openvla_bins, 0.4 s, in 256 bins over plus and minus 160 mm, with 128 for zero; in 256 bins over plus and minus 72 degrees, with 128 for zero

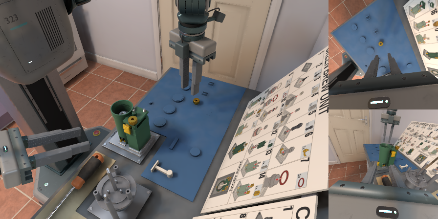R -209 74 567, 78 -17 61, 59 55 -60, 46. L 78 -68 696, 4 72 69, 64 52 -57, 33. Camera 538, -4 -72 -70

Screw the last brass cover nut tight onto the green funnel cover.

128 128 128 128 128 128 91 144 139 162 127 107 108 67
